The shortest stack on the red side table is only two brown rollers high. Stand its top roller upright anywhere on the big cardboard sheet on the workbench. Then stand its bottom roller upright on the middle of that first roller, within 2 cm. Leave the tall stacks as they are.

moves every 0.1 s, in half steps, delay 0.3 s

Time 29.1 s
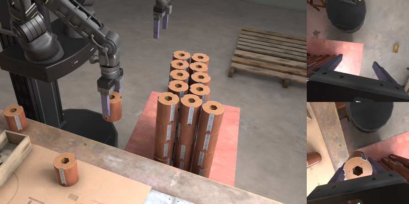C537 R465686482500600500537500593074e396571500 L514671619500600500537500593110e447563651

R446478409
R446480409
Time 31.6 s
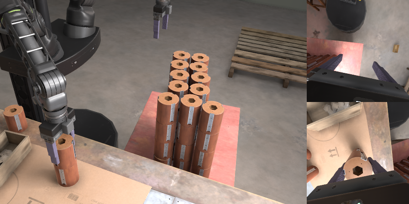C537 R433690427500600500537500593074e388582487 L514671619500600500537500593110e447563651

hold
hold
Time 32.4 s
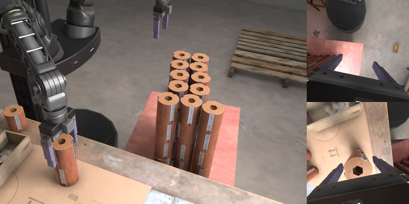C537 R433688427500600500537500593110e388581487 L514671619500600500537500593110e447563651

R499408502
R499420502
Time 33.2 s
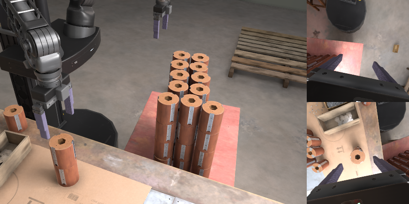C537 R433657427500600500537500593110e385573495 L514671619500600500537500593110e447563651

R499498502
hold
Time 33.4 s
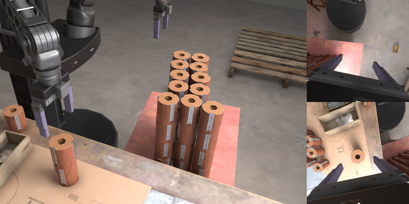C537 R433657427500600500537500593110e385573495 L514671619500600500537500593110e447563651

hold
R498498503
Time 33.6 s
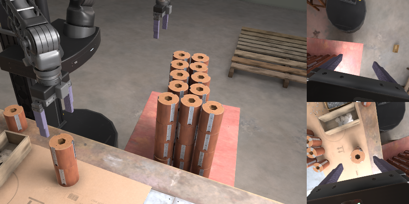C537 R433657427500600500537500593110e385573495 L514671619500600500537500593110e447563651

hold
hold
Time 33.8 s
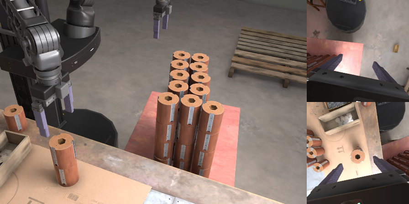C537 R433657427500600500537500593110e385573495 L514671619500600500537500593110e447563651

hold
hold
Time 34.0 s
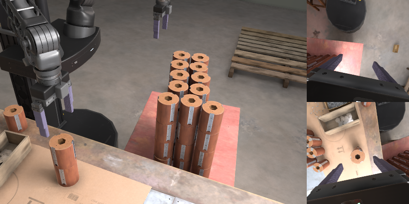C537 R433657427500600500537500593110e385573495 L514671619500600500537500593110e447563651

hold
hold
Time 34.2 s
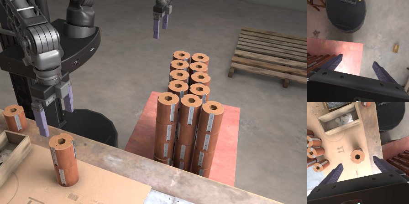C537 R433657427500600500537500593110e385573495 L514671619500600500537500593110e447563651

done
